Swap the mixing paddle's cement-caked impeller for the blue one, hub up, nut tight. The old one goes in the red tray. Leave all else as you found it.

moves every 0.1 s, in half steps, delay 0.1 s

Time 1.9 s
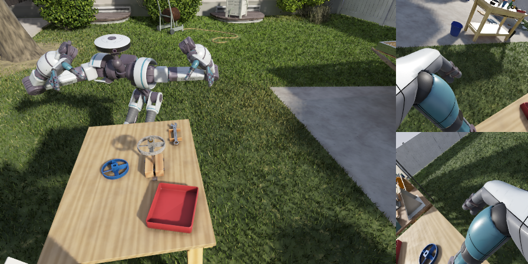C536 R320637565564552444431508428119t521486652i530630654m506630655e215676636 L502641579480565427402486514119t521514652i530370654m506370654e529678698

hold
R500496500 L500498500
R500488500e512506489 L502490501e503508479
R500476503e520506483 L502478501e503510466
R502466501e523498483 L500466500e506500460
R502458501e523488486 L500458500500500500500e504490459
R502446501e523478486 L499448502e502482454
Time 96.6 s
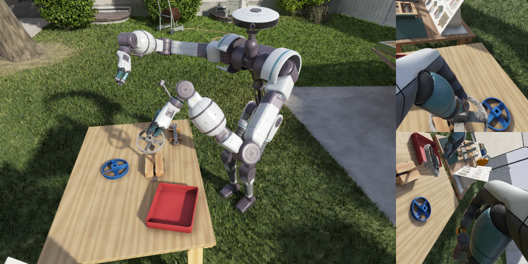C536 R393632546450582472538491408004t524539633i528572636m509556578e443623684 L446658476436575517504482598000t521452653i524431655m509446593e563693478

L500502497504504501500t500512500i499489500
L500506494507508501500t500513500i498488500
L498508493510510501500t500512500i498489500
L497510492514514499500t500512500i498489500
L495510490514514499500t500510500i499491500
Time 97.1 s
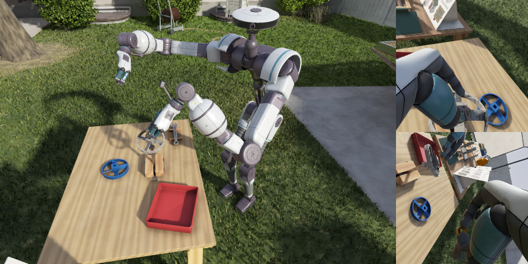C536 R393632546450582472538491408004t524539633i528572636m509556578e443623684 L445660475438573528513474596020t521470653i522413655m509446593e564694478

L496512489514516499500
L497512492514514499500
L497510492513512501500
L497506495510510501500
L500506494507508501500
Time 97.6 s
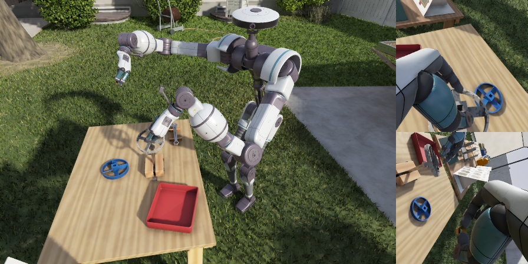C536 R393632546450582472538491408004t524539633i528572636m509556578e443623684 L445662474442569542523464590027t521475653i522409655m509446593e565695478

L500504497
L498502499503502500500
hold
L500498500500500500500
hold
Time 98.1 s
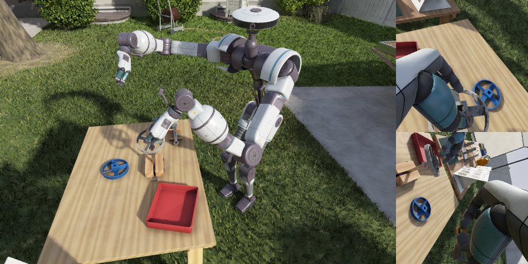C536 R393632546450582472538491408004t524539633i528572636m509556578e443623684 L445662474442569544524463590027t521475653i522409655m509446593e565695478

hold
L500508503
L500518506499502502500
L501528511
L502532513
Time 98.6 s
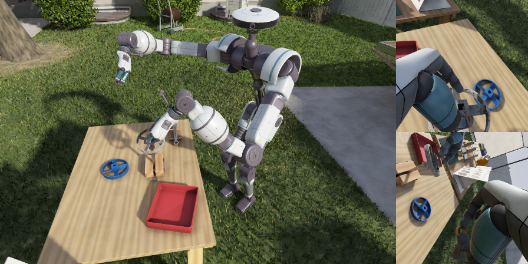C536 R393632546450582472538491408004t524539633i528572636m509556578e443623684 L445665475442569544525463590027t521475653i522409655m509446593e567697479

L502532513
L502526510
L502516507
L500508503
hold
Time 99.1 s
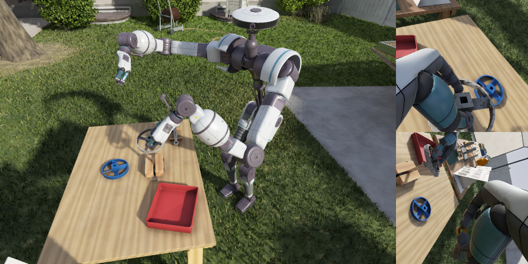C536 R394632546450582472538491408004t524539633i528572636m509556578e443623684 L445670477442569544525463590027t521475653i522409655m509446593e569701481

hold
Lt500499500i500502499
Lt500495500i500505500
Lt500494500i500506500
hold
Lt500496500i501506500
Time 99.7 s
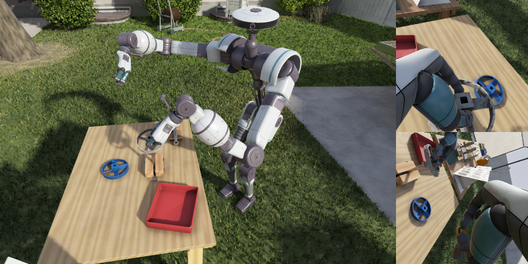C536 R393632546450582472538491408004t524539633i528572636m509556578e443623684 L445671477442569544525463590019t521470653i522415655m509446593e569701481

Lt500496500i501506500
Lt500496500i501506500
Lt500499500i500501500
Lt501494498i501506498m500500498
Lt501488497i502512496m500501496
Lt501484496i502515495
Li502514496m500500496
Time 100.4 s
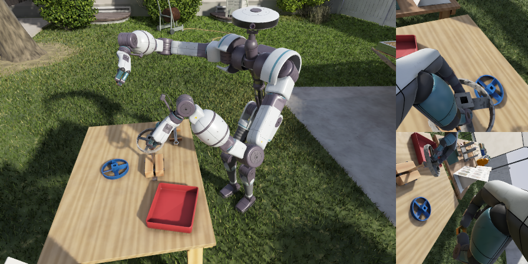C536 R393632546450582472538491408004t524539633i528572636m509556578e443623684 L445671477442569544525463590015t522468653i524420654m509446591e569701481

Lm500500496
Lm500500496
Lm500500496
hold
L500498500m500500496
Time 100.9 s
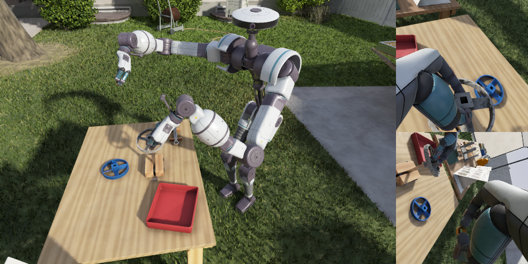C536 R393632546450582472538491408004t524539633i528572636m509556578e443623684 L445671477442569544525463590014t521468653i523420654m509446584e569701481

L500490497e499492492
L500484497m500500496
L500484497
hold
Lt504486497m500498499
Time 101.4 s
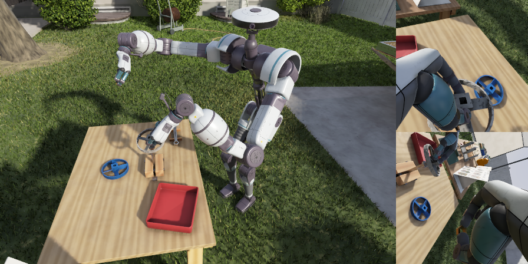C536 R393632546450582472538491408004t524539633i528572636m509556578e443623684 L445670477443569544525463590014t519468653i523420654m509446580e568700480

hold
hold
L501494498499500502500
L502500501494500500500
Rt502509496i501492496 L502500504489500501500t505486497
L502500507485500503500
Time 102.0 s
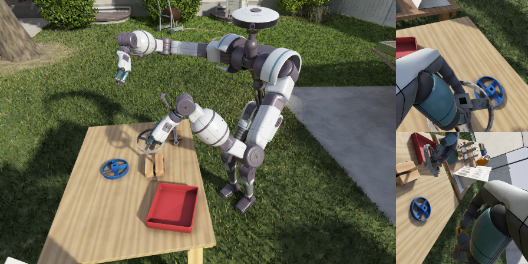C536 R393632546450582472538491408004t524539633i527572636m509556578e443623684 L445670477442570542525467591015t520467653i523420655m509444579e569700480

L501500508480500504500
L502498510478500504500
L502500510476500506500
L502500510478500504500
L502500510479500506500
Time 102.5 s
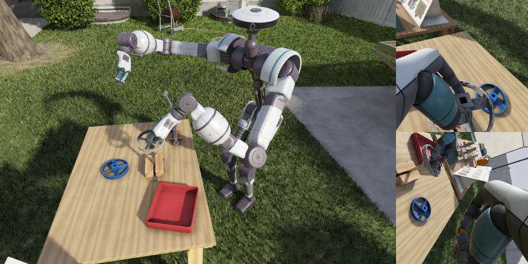C536 R393632546450582472538491408004t525539633i527572636m509556578e443623684 L445669478439575527526487596015t522467653i523419655m509444579e572700479

L501500508480500504500
L500502506486500504500
hold
hold
L499496502
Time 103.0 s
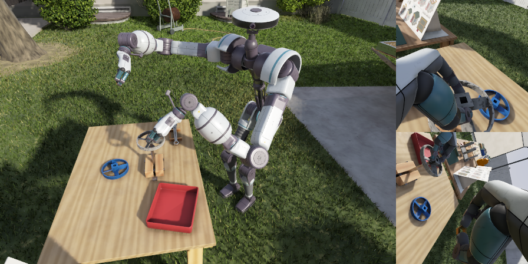C536 R393632546450582472538491408004t525539633i527572636m509556578e443623684 L445669479438576521526495596015t522467653i523419655m509444579e574701478

L499492502
hold
hold
hold
L502496501500498500500
L502498501499494502500
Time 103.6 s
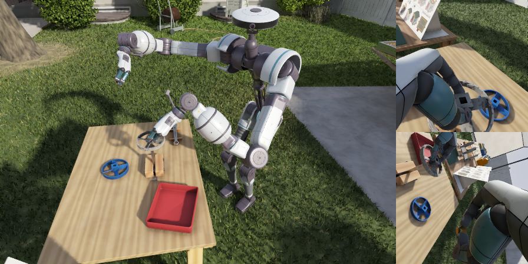C536 R393632546450582472538491408004t525539633i527572636m509556578e443623684 L445669479438576520525495597015t521467653i523419655m509444579e573701478

L502498501499486502500
L502498504496478502500e486500509
L502498504496472502500
L502498507496470502500
L502500507496470502500
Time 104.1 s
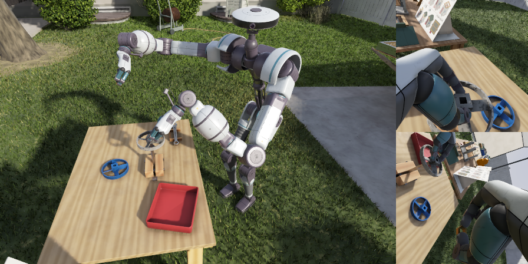C536 R393632546450582472538491408004t525539633i527572636m509556578e443623685 L446669479434575508508497600014t520467653i523419655m509444579e570701482

L500500506494470500500
L500500506494472500500
L500500506497474500500
Lt506487497i502515496
hold
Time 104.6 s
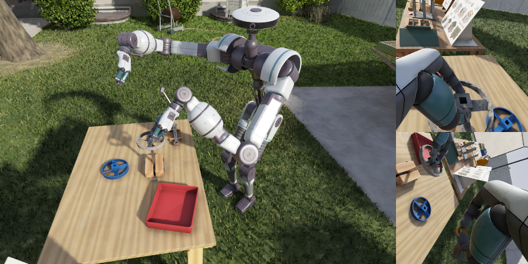C536 R393632546450582472538491408004t525539633i527572636m509556578e443623684 L446669480434574491487500599014t521467653i523419655m509444579e563702487

hold
hold
hold
L499496502500496500500e494494495
L499494502500492500500
L500492503500492500500
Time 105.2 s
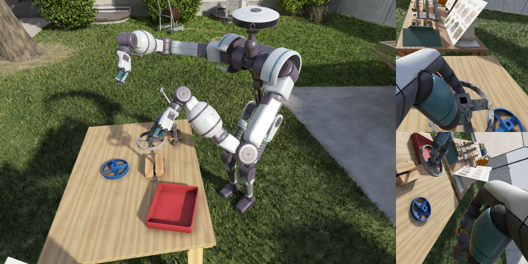C536 R393632546450582472538491408004t525539633i527572636m509556578e443623684 L446669480434574490485500599015t521467653i523419655m509444579e563701486

L500492503500492500500
hold
hold
hold
L502498501
L502504501
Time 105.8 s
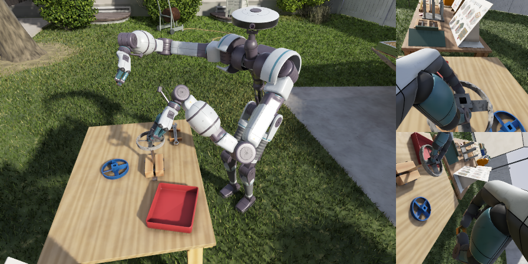C536 R393632546450582472538491408004t525539633i527572636m509556578e443623684 L446669480434575488481500598014t520467653i523419655m509444579e561701487

L502510501
L500512500
L500512500
hold
hold
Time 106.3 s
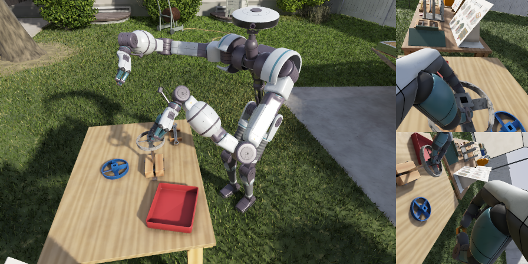C536 R394632546450582472538491408004t525539633i527572636m509556578e443623684 L446670480434574487481500598015t524467653i523419655m509444579e562701487

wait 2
Lt501490498i501511497
Lt501493499i501509498
L499508502t500494499i501507498
Lt500495499
Lt500496499i501505499
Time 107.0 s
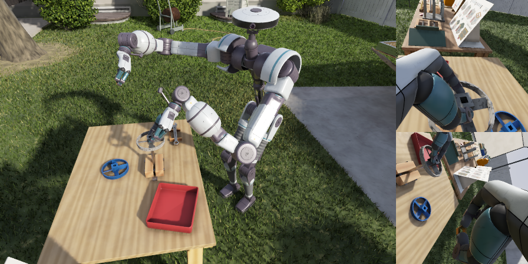C536 R394632546450582472538491408004t525539633i527572636m509556578e443623684 L446670480434574487481500598015t524468653i523419654m509444579e562702487

Li500505499m500500501
Lt499497499i500504499m500501502
Lm500501503
Lt499497500m500501503
Lt499491499i501510498m500500503
Lt501483496i503518495
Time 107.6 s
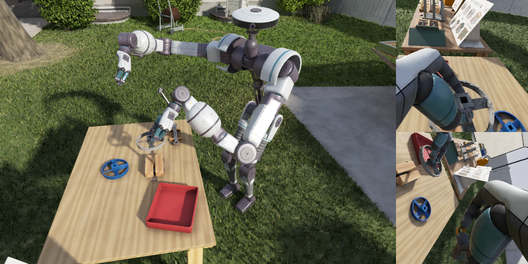C536 R394632546450582472538491408004t525539633i527572636m509556578e443623684 L446670480434574487481500598015t523468653i523419654m509445583e562702487

L499504502t501475493i504525492m500500499
L500500500500504500500m500499497
L500496500500506500500i504525492
Rt500509495 L500492500500506500500t502476493m500499497
L500488500500504500500
L500484500500506500500
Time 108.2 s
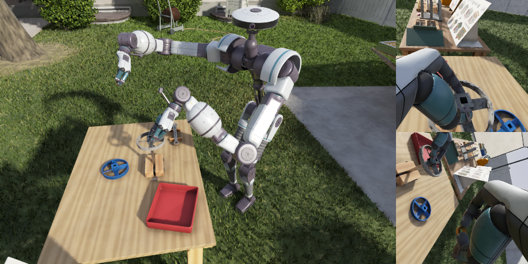C536 R393632546450582472538491408004t524539633i527572636m509556578e443623684 L446670480434574489484500599014t522467653i523420655m509444580e563702487

L500484500
L502484501
hold
hold
hold
L502496501
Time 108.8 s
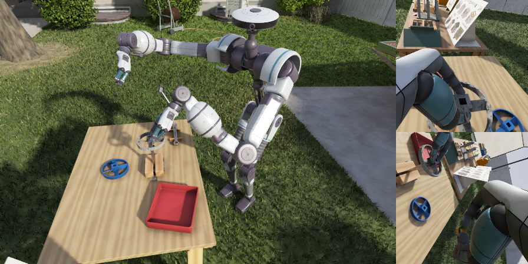C536 R393632546450582472538491408004t524539633i527572636m509556578e443623684 L445669480434575491486500599014t519467653i523420655m509444579e563701486

L500502500500500500500
hold
hold
L500502500
hold
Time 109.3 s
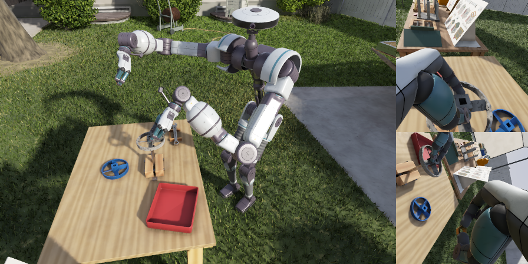C536 R393632546450582472538491408004t524539633i527572636m509556578e443623684 L445669480434574490486500599014t519467653i523421655m509444579e563701487

Lt504475492
Lt502487497i502513497
Lt499500500i500501500
Lt500501500i500499500
hold
Lt501500500i500499500
Lt501500500
Lt501504500i499495500m500500501
Lt502507499i499491499m500501506
Lt502505500m500502509
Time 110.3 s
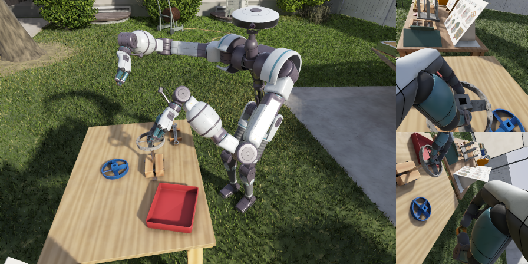C536 R393632546450582472538491408004t524539633i527572636m509556578e443623684 L445669480434575491486500599023t519473653i522414655m509444581e563701487

Lt502501500i500497500m500502509
Lm499500507
Lm499500505
L502502501t500499500
L502504501500498497500m500500502
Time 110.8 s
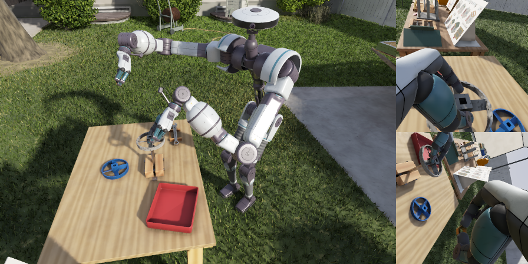C536 R393632546450582472538491408004t524539633i527572636m509556578e443623684 L445670480434575491486500599025t521474653i522411655m508446592e563701487

L500506503501496496500
L500504503501494496500
L500504503500496497500
hold
hold
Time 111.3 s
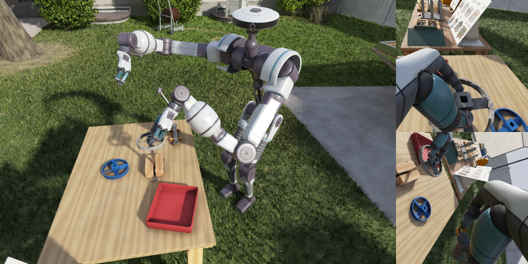C536 R393632546450582472538491408004t524539633i527572636m509556578e443623684 L446671480436576489483500599024t521473653i523411655m508446593e561701488

Li499500500
hold
Lt500499501i500502500
Lt500496500i501506500
Lt500495500
Lt500494500i500506500
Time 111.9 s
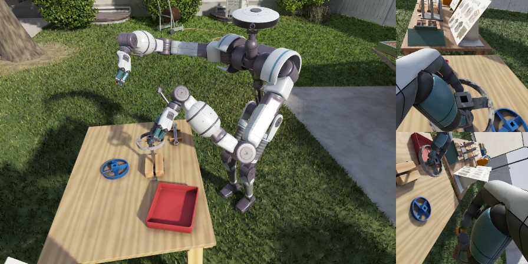C536 R393632546450582472538491408004t524539633i527572636m509556578e443623684 L446671480436576489483500599021t522471653i523414655m508446593e561701488

Li500505500
Lt499496500i500505500
Lt500494499i501506499
Lt501481495i503518495m500500497
Lt503469490i505530489m500501496
Lt504466487i506533486
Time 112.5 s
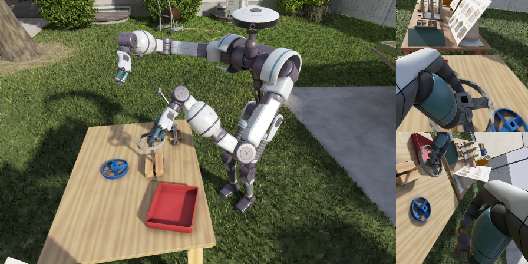C536 R393632546450582472538491408004t524539633i527572636m509556578e443623684 L446671480436576489483500599013t522467653i523419655m508446591e561701488

Lt503465487i506535486m500500496
L498492499m500500496e495492493
L497484497t504465488m500500496e492486491
L498478496m500500496
L500474497
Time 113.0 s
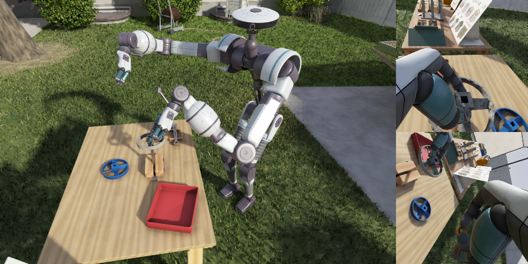C536 R393632546450582472538491408004t524539633i527572636m509556578e443623684 L445670480437577489482500598012t519466653i526421655m508447584e561700487

L501476498499500502500t508464487i503533486m500500496
Lt507464487
Lm500499497
hold
hold
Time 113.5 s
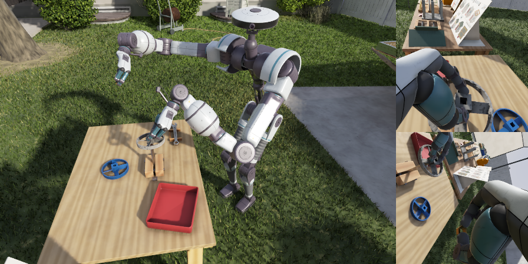C536 R393632546450582472538491408004t524539633i527572636m509556578e443623684 L445670480437577489482500598011t514466653i533423655m509446580e560699487

L503490497m500499499
L503498497
L504504498
L503508497
L503508497
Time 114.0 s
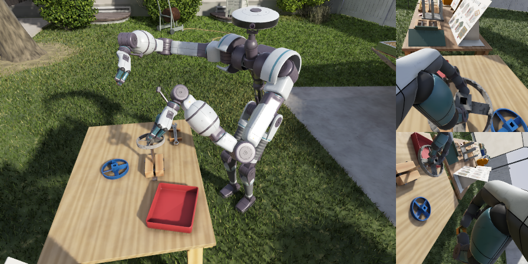C536 R393632546450582472538491408004t524539633i527572636m509556578e443623685 L445670480437577489482500598011t514465652i534423655m508445579e561700487

L501508496
hold
hold
Lt510469490i495528488
Lt509473492i494523491
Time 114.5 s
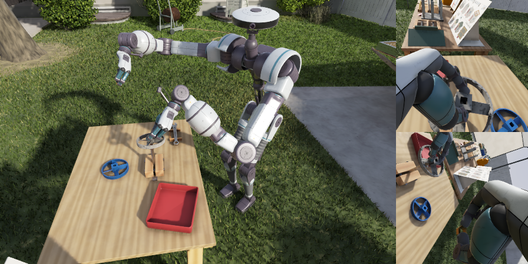C536 R394632546450582472538491408004t524539633i527572636m509556578e443623684 L446670480436576489483500598011t514465652i534423655m508445579e561701487

Lt509476493i494520492
Lt508479494i497519493
Lt505480495i500520494
Lt502482495i501519494
Lt501482495
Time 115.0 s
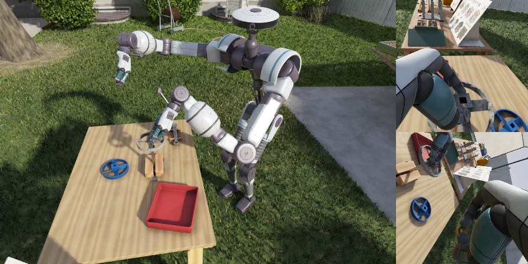C536 R393632546450582472538491408004t524539633i527572636m509556578e443623684 L445671480436576488482500598014t518467653i525420655m508445579e561701487

L502506501t500483496i501518495
L502514501t500484496
L503522503t500484496i502517495
L503526503501498498500t499484496
L502528501
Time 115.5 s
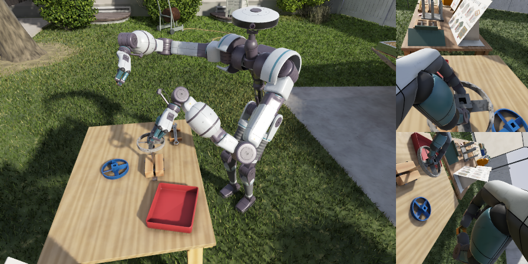C536 R393632546450582472538491408004t524539633i527572636m509556578e443623684 L446673480436576488482501598014t517467653i525420655m508445579e563702488

Rt501509497 L500528503t498484496e511508502
L502522501i501516495
L503514503
hold
hold
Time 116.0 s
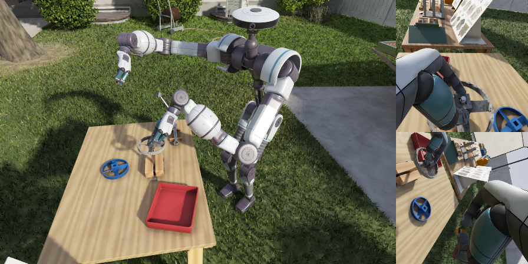C536 R393633546450582472538491408004t524539633i527572636m509556578e443623684 L445677480436576488481500598014t515467653i525421655m508445579e564703488

hold
Lt500492498i501508498
Lt500501500i500501500
Li500499500
hold
L500502503500500500500t499501500i500500499
L499502502i500499500
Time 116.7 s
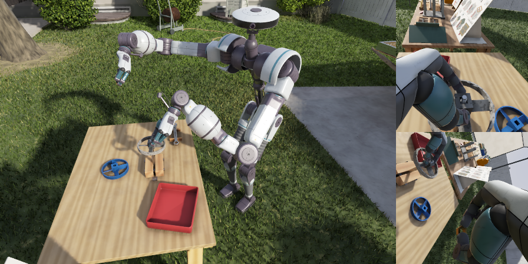C536 R394632546450582472538491408004t524539633i527572636m509556578e443623684 L446677480437576488481500598017t516468653i525418655m508445579e564703488

Lt499505500i499495500m500500501
Lt502508500i498492500m500501506
Lt504508500i497494499m500500507
Lt506506500m500500507
Lt506504501i499500500m500500507
Lm500500506
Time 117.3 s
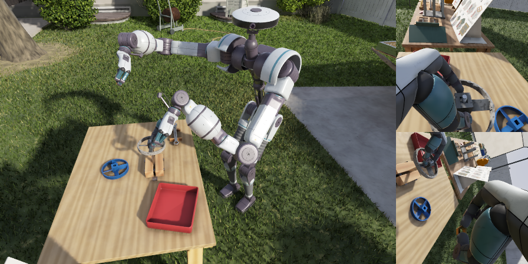C536 R394632546450582472538491408004t524539633i527572636m509556578e443623684 L446677480437576488481500598028t521476653i522411654m508445588e564703488

Lt503501500m500500503
L498504499t502499500m500500502
Lm500500502
Lt500498500
Lt499497500
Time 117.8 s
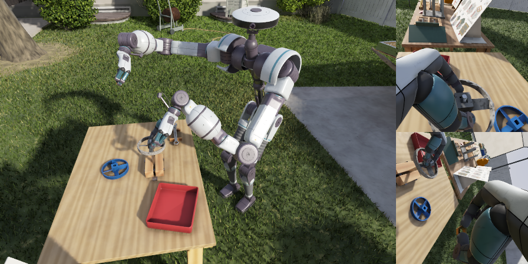C536 R394632546450582472538491408004t524539633i527572636m509556578e443623685 L446677480437576488481500598028t524476653i522411655m509445592e564704488

hold
Lt498497500
Lt498497500
Lt498497500
L500500500
Lt498498500
hold
Lt499500500
Lt500501500
hold
Lt500496500i500504500
Lt500495500i500505500
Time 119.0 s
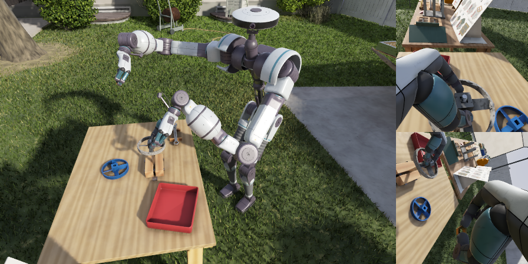C536 R393632546450582472538491408004t524539633i527572636m509556578e443623684 L446677480437576488481500598024t521472653i522411655m509445593e564704488

Li500505500
Lt500495500i500505500
Lt500496500i500505500
Lt500501500i501506500
Lt501497499i501504499
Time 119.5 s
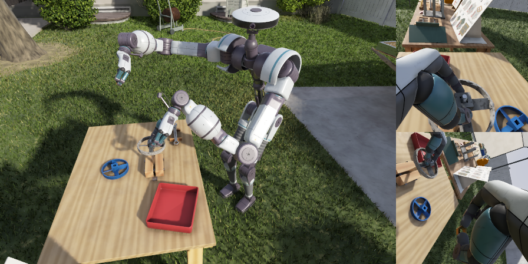C536 R393632546450582472538491408004t524539633i527572636m509556578e443623684 L446677480437576488481500598016t521467654i523417655m509445593e564703488

Lt501490497i501509497m500500497
Lt502484496i502513496m500501496
L499500502t501484496i502514496
L500494500m500500496
L500484500m500500496
